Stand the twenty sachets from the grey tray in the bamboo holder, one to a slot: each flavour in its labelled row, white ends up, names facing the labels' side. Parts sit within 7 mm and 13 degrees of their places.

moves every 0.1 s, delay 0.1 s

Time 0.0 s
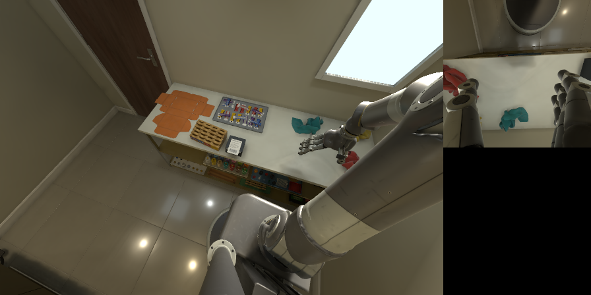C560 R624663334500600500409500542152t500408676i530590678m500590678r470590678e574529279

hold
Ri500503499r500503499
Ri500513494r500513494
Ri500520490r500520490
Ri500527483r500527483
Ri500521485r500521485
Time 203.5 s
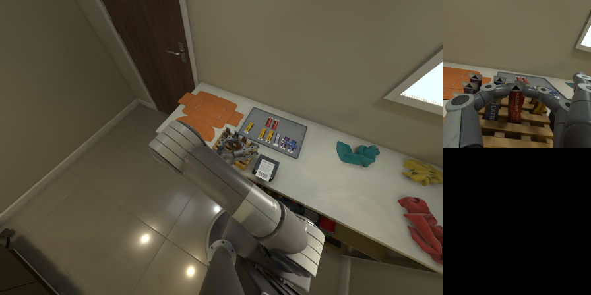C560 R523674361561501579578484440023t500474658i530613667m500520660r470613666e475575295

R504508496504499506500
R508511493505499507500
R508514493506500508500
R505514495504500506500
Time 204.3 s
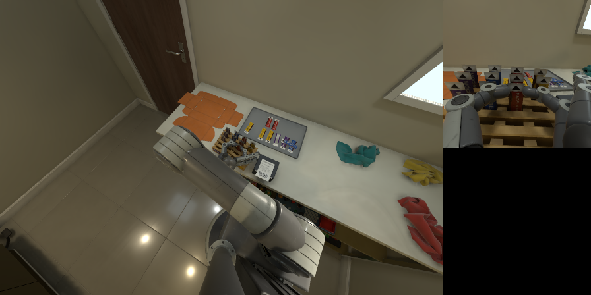C560 R526683359561501579579499439023t500474658i530613667m500520660r470613666e473584298

R500500500500500500500
Rm500498499
R500500499t500501500m500499500
R499499498t500499500m500501500
R497497496t500497500m500502500
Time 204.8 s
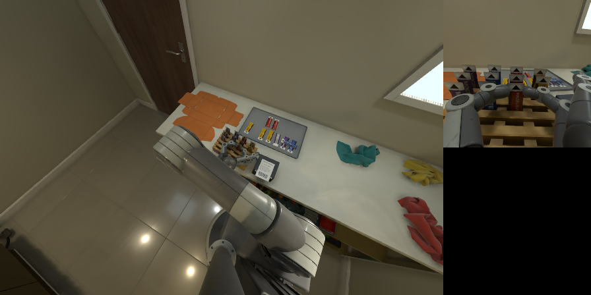C560 R526682358561501579579499439023t500474658i530613667m500521661r470613666e472583298

R495493494t500496500m500504500e502492497
R494484492t500495500i500503498m500507500r500503498
R494473492t500497500i500507494r500507495
R495457493t500499500i500509493r500509494
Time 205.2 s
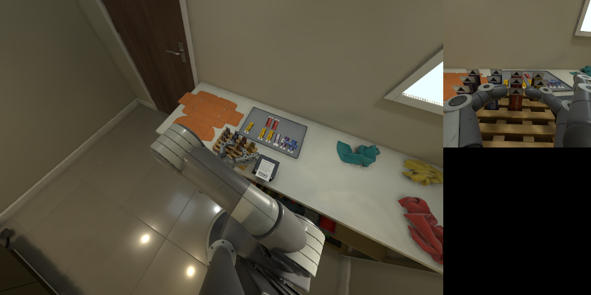C560 R523675355561502580580499439034t500470658i530616664m500527661r470616664e474575294

R498445495501501501500i500508494r500507494
R503441500505505507500i500505496r500504496e532444482
R507442505510510513500i500502498r500503498e539448487
R511449509512517519500
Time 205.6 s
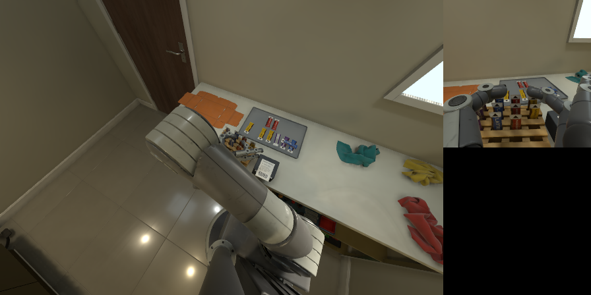C560 R524650355566503575574512434035t500470658i530623658m500528661r470624658e487551286

R513457510512521524500
R517466513511524526500i500503497
R521473515510525526500
R525481518510525526500
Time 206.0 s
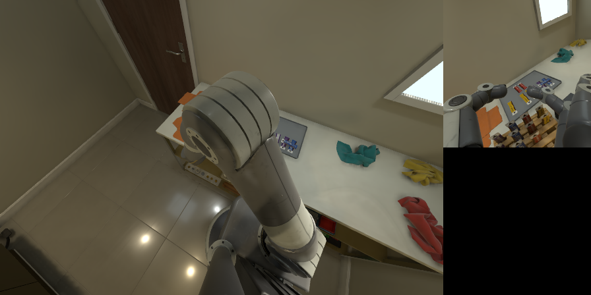C560 R531636359583519553542543420035t500470658i530622659m500528661r470624657e502539284

R529488520510525525500
R533497521509526524500
R534504522508526524500
R534511522508525524500
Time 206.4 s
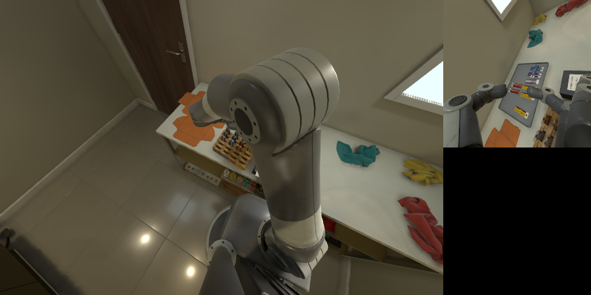C560 R546633368585550519481562424035t500470658i530622659m500528661r470624657e520533288

R534517521509525524500
R534525520509525524500
R533530519509525524500
R531535518509525524500
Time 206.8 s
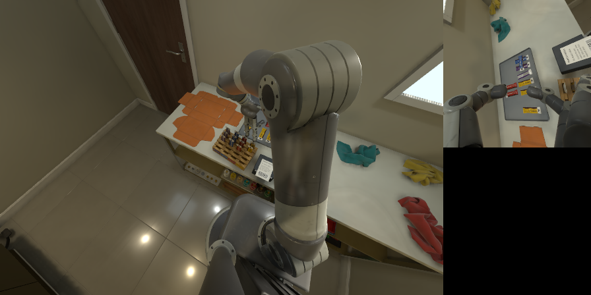C560 R559643375568573500439557446035t500470658i530622659m500528661r470624657e528535295

R528539515510526523500
R525544513511526523500
R523548511511526522500
R521550509511527521500
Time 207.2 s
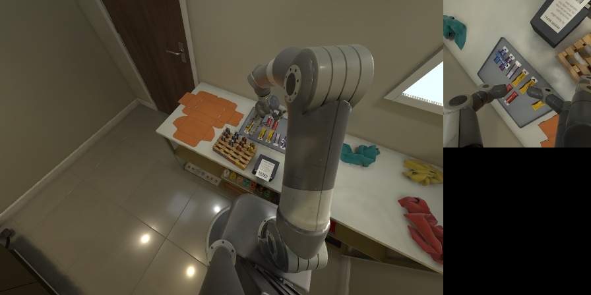C560 R571664383533594491406532492035t500470658i530622659m500528661r470624657e546542308

R518553508512528520500
R516555506511528518500
R514555504510526515500
R511551504506519510500
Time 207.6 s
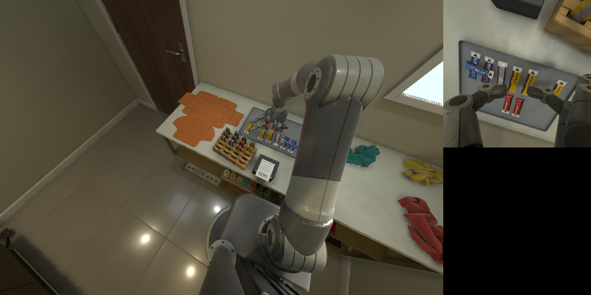C560 R578688386505600499407505537035t500470658i530622659m500528661r470624657e562551316

R507545502503511505500
R503536501501504502500
R500526500499500501500
R499514499
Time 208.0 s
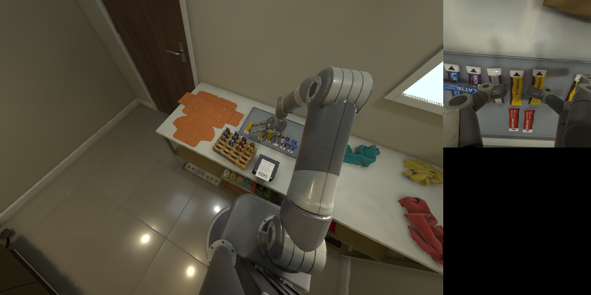C560 R581703388500600500412500547035t500470658i530622659m500528661r470624657e567559322

hold
hold
hold
hold
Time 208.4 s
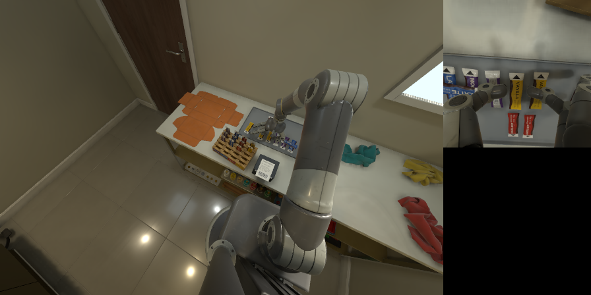C560 R581705388500600500411500546035t500470658i530622659m500528661r470624657e568562323

R499508500
R499514500
R500516500
R500514500501500500500
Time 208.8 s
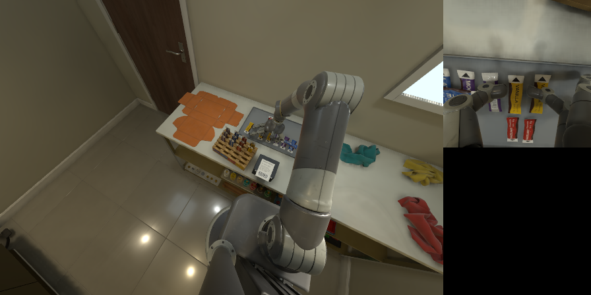C560 R580709387500600499411500546035t500470658i530622659m500528661r470624657e568564324

R500508500
hold
hold
Rt500505500i500503498m500495500
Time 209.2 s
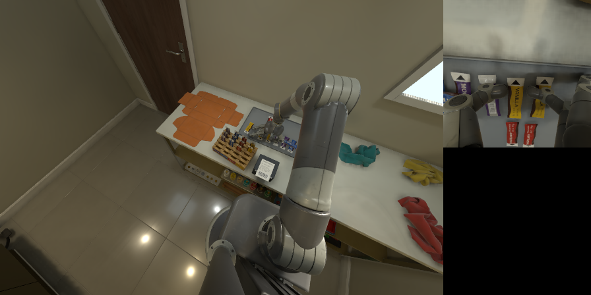C560 R581711388500600500411500546035t500470658i530622659m500528660r470624657e569566326

R500502499
Rm500495500
Rt500503500m500495500
Rm500495500
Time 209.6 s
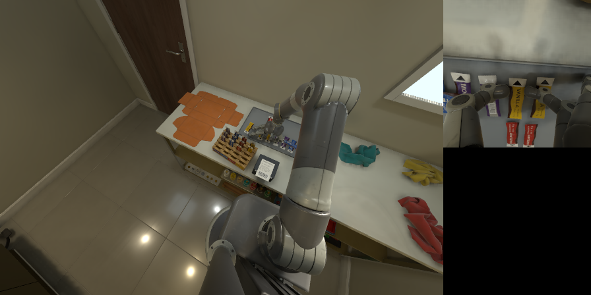C560 R581712388500600500411500546025t500474658i530624657m500523660r470624657e568566326

Rt500499500m500498499
Rt500500499i500495504m500498499r500497503
Rt500501499i500494505m500497499r500495504
Ri500494505r500495504
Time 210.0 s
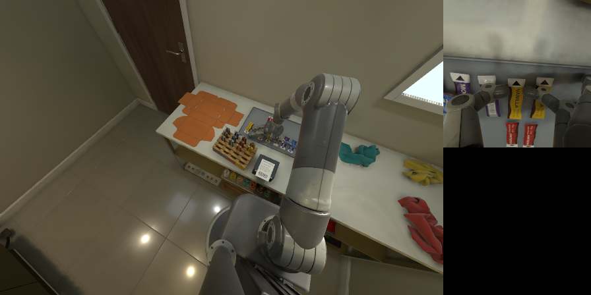C560 R580712387500600500411500546023t500474657i530622659m500521660r470623659e568566326

R500501500i500495504r500496503
R500502500i500494504r500495504
Ri500495504r500494504
hold
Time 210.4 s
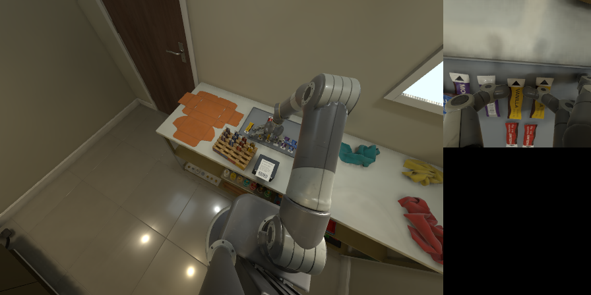C560 R580712388500600500411500546023t500474658i530617663m500520660r470618663e569566326

hold
hold
hold
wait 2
R501497499
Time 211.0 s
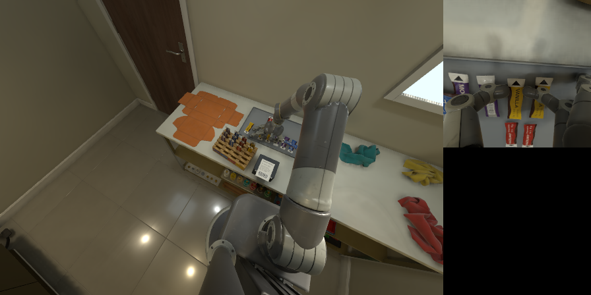C560 R580712388499600501411499546023t500474658i530617664m500520660r470616664e569566326

R501490499
R501479500
R500468500
R499454499e490472482
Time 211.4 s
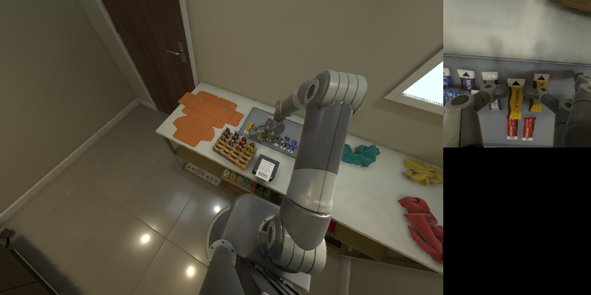C560 R580705387500600501411500546023t500474658i530614665m500520660r470613665e568563324

R499443498500499499500
R496437497501494495500
R493439495501488490500
R490445493499480483500
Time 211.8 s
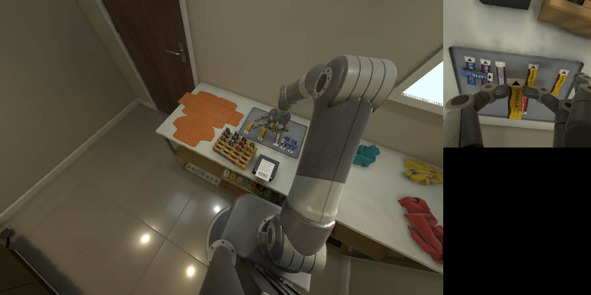C560 R579677386508600503408506538023t500474658i530614666m500520660r470613665e560544310

R487451492497473478500
R484457490495471476500
R482461486494472475500
R478466482493472476500
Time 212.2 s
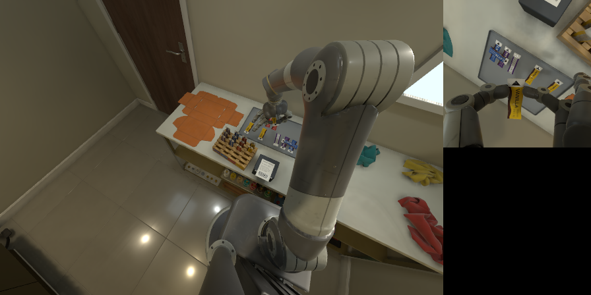C560 R574659382535594506406535501023t500474658i530614666m500520660r470613665e548536300

R474471479492471477500
R472478477490472476500
R471484475489473476500
R471491475489473476500
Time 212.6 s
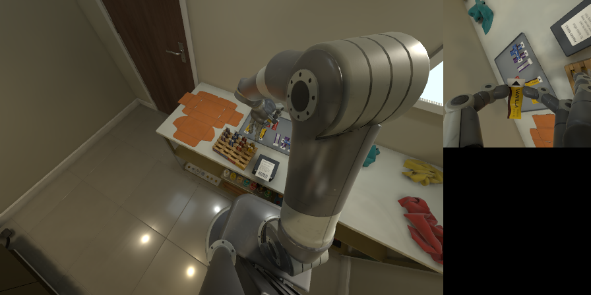C560 R563647373560578516432561459023t500474658i530614666m500520660r470613665e536529288

R472497475489474476500
R473501477489475475500
R475505479488476473500
R477508480488477472500
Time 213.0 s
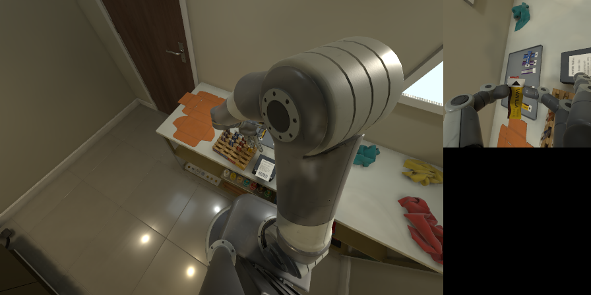C560 R550645362577553535487566426023t500474658i530614666m500520660r470613665e523530284

R480510481489478472500
R482513482489479471500
R484515484489479470500
R485518485488480470500
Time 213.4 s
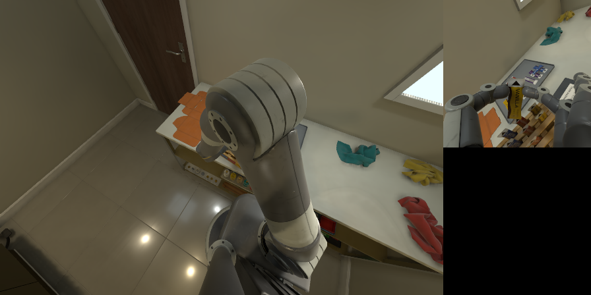C560 R542650354580526555539546421023t500474658i530614666m500520660r470613665e505539287

R487520486488480470500
R489522487488480470500
R490526488488482471500
R493531492488486476500
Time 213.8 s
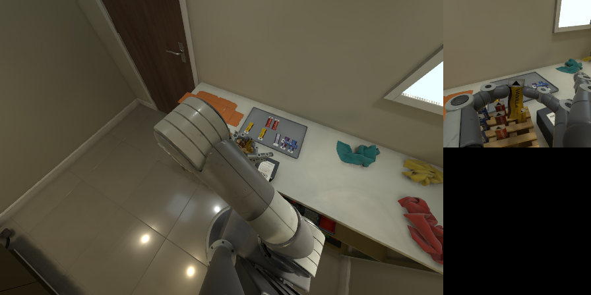C560 R537658350569506572572510431023t500474658i530614666m500520660r470613665e487553288

R496534498489490483500
R501530505493495491500
R505522508497499497500
R505512506
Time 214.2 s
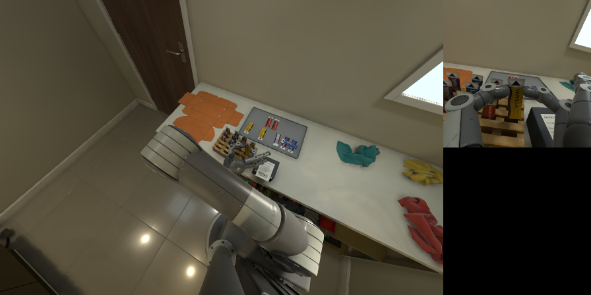C560 R536671350560502580579484441023t500474658i530614666m500520660r470613665e473572290

hold
hold
hold
hold
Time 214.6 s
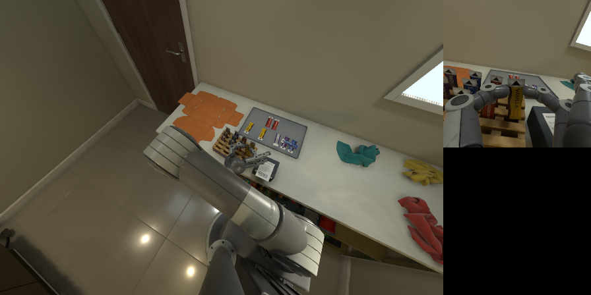C560 R537673351560502580579484441023t500474658i530614666m500520660r470613665e472576292

R499503501501500500500
R498506502501500499500
R496507504
R495506504501500500500
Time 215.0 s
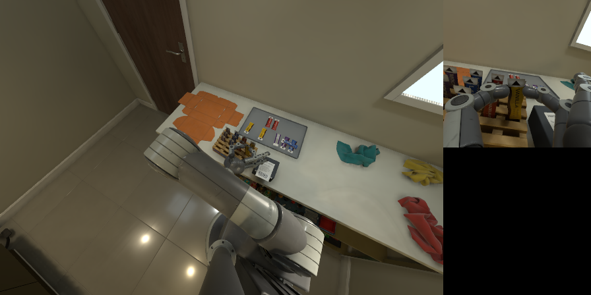C560 R536675352560501580579484441023t500474658i530614666m500520660r470613665e471578292

R499507500502500503500
R504509496504500506500
R506512495506500508500
R507514494506500508500
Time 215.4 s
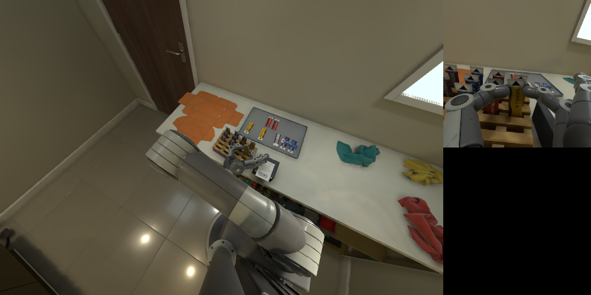C560 R536679351560501580580494440023t500474658i530614666m500520660r470613665e470583294

R505513495503500505500
R503510497501500502500
R501505499
hold
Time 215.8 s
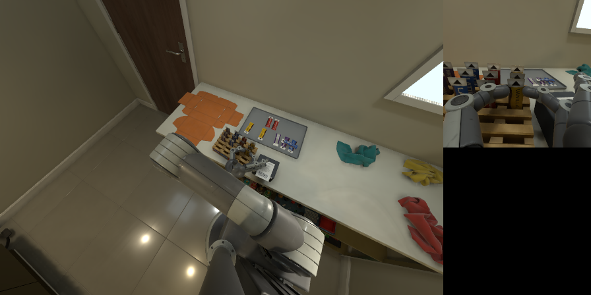C560 R538684350560501580580499440023t500474658i530614666m500520660r470613665e469588296

R500500500500500500500
hold
Rm500499500
Rt500501500
R499499498t500499500m500501500
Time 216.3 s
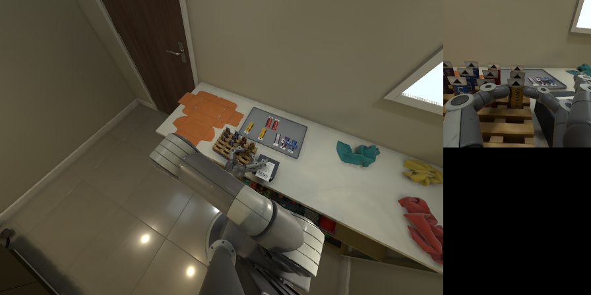C560 R538684350560501580580500440023t500474658i530614666m500520660r470613665e469588296

R497497496t500497500m500502500
R496492494t500496500m500504500
R497481496501500500500t500495500m500505500
R500470501501500502500t500497500i500505496m500506500r500505496
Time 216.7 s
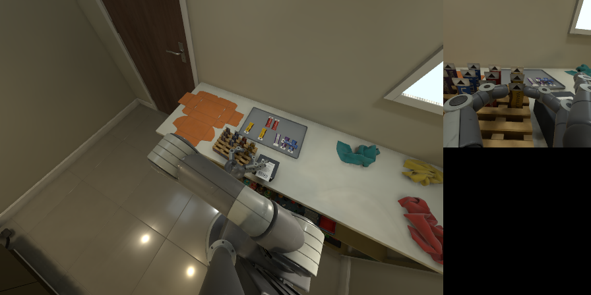C560 R537681348560501580580499440028t500471658i530614666m500523660r470613665e469586294

R509464515499502507500t500499500i500508494r500508494e518452489
R518463529497503511500i500508493r500508494e525443486
R521472533495503516500i500506495r500506496e536442492
R521484531492504520500r500504497e551443502
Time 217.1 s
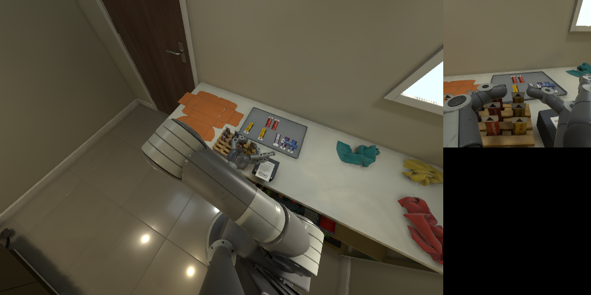C560 R543665358562514578577510437035t500469658i530622659m500528661r470622659e481560289

R522490533491504522500
R525492538490503525500
R527495542490503526500r500502498
R529498543489501524500
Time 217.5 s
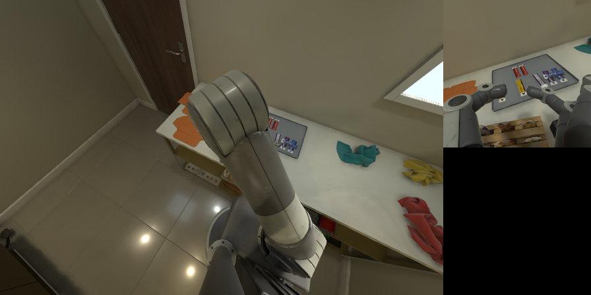C560 R553663375555546570565528430035t500469658i530624657m500528661r470622659e509539291

R528501543489499522500
R528503542488497520500
R528505542488495517500
R525507537488494513500
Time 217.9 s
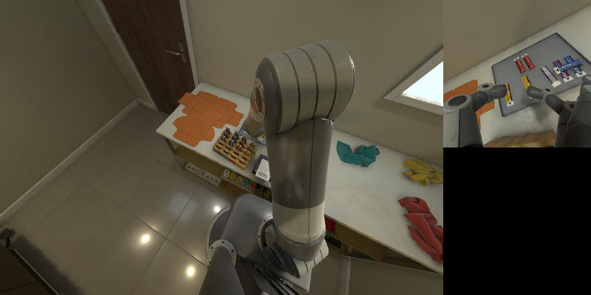C560 R566665393536571561558534426035t500469658i530624657m500528661r470622659e529535296

R520509531489493510500
R515509526491493507500
R514509523491493505500
R515511526490492505500
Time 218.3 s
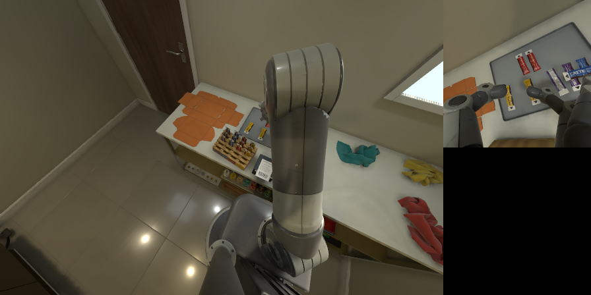C560 R573669404523582553561530427035t500469658i530624657m500528661r470622659e531539303

R518515531487490504500
R521520532485488503500
R520523531485487502500
R518524528485486501500
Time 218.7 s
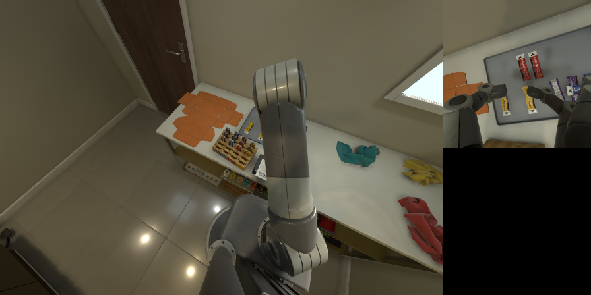C560 R582677418510593535572517433035t500469658i530624657m500528661r470622659e534559323

R515524525485486500500
R513525523487487499500
R512526521488487498500
R511529519491489497500
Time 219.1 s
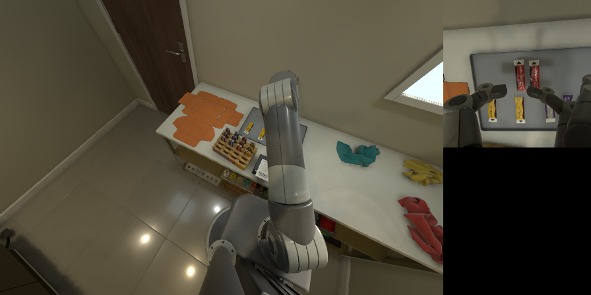C560 R588688427506598517583504445035t500469658i530624657m500528661r470622659e542575333

R511533518494491496500
R508533515497494497500
R504528510499497499500
R502519505
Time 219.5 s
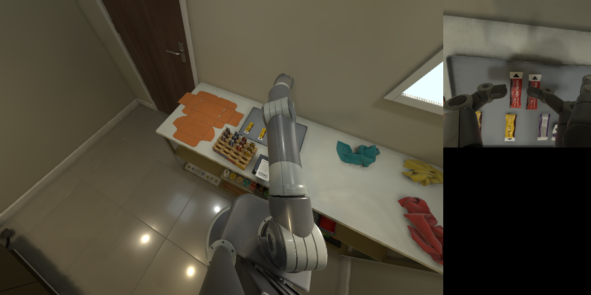C560 R592702433509599508589495455035t500469658i530624657m500528661r470622659e551598340

hold
R499500501
hold
hold
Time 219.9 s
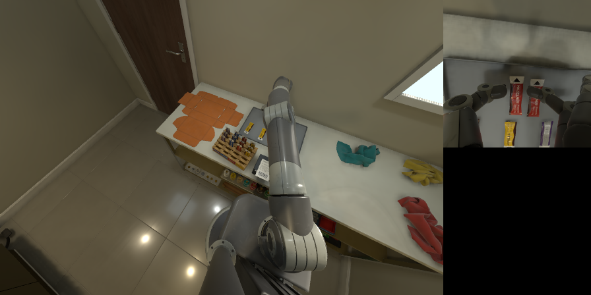C560 R593705434509599509590496456035t500469658i530624657m500528661r470622659e553604341

hold
R500507500
R500514500
R500517500
R500513500
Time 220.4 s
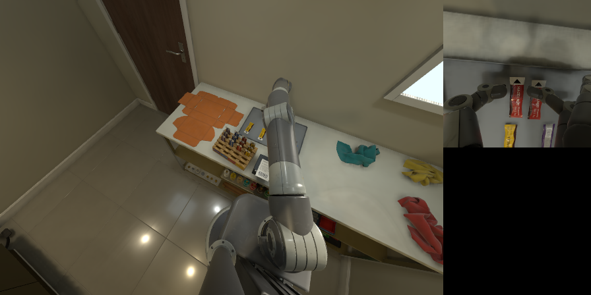C560 R593709434509599509590496456035t500469658i530624657m500528661r470622659e553607342

R500507500
hold
R501501500500499500500
hold
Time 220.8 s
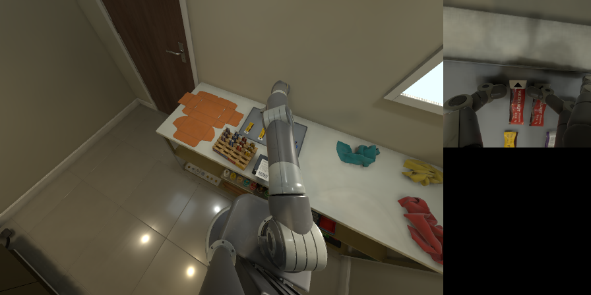C560 R593712435509599509590496456035t500469658i530624657m500528660r470622659e554608342

hold
Rm500501500
Rt500505500m500495500
R500501499
Rm500495500
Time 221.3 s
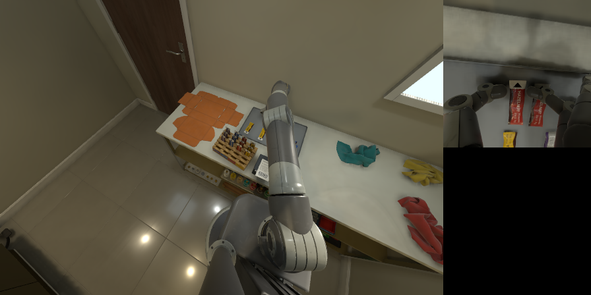C560 R593712435509599509590496457031t500471658i530624657m500525660r470622659e554608342

R500501500t500503500m500495500
Rt500503500m500495500
Rt500499500m500499500
Ri500498502m500498499r500501499
Rt500500499i500495504r500499501
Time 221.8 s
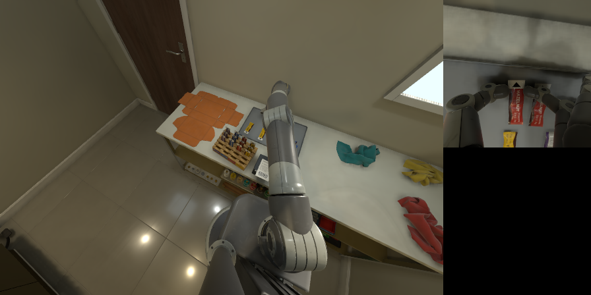C560 R593712434509599509590496457024t500474658i530624657m500521660r470622659e554608342

Ri500495504r500498502
Ri500496503r500498502
Ri500494504
hold
R500501500
hold
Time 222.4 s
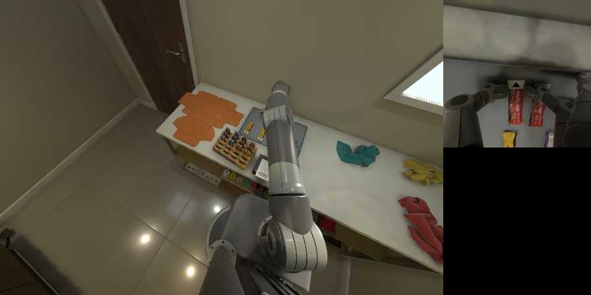C560 R593712434509599509590496456024t500473657i530616664m500521660r470619662e554608342

hold
Ri500497502r500499500
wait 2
R499495500
R498487500
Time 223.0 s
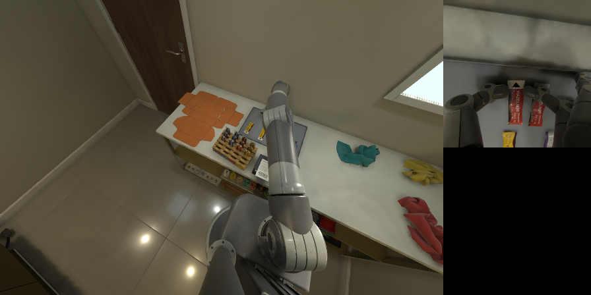C560 R593712434510599509590495456024t500473657i530614665m500521660r470616665e553608342

R497477498501501501500t500502500m500497499
R496468495502503501500
R493458491505506503500e487449490
R490453486508508504500e484438484
